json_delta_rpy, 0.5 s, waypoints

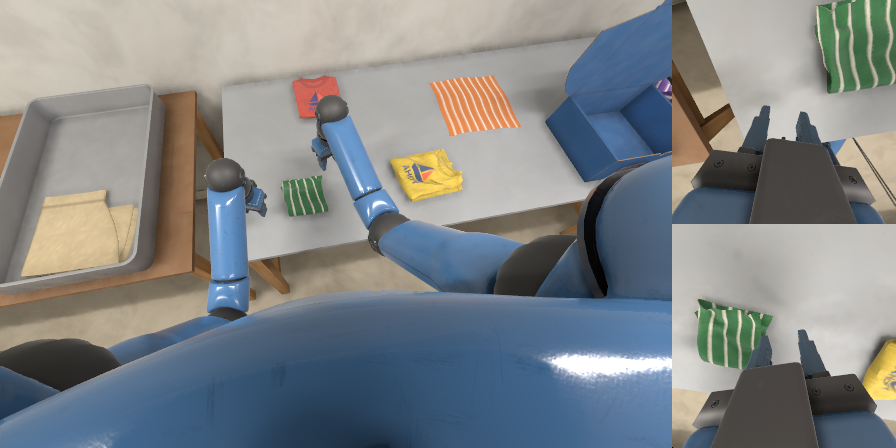R 603 -96 892, 11 3 -99, 39 -92 2, 40. L 482 146 890, 15 -2 -99, -40 -92 -4, 40. Base. Camera 88 -12 1594, 39 -8 -92, -20 -98 0

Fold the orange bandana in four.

{"right": {"position": {"x": -0.2, "y": -3.9, "z": -0.1}, "rotation": {"roll": 0.8, "pitch": 0.9, "yaw": -24.1}}, "left": {"position": {"x": -9.4, "y": -15.4, "z": 0.2}, "rotation": {"roll": -1.8, "pitch": 0.9, "yaw": 23.8}}, "base": {"forward": 0.0, "left": -1.5, "turn_left": 0.0}}
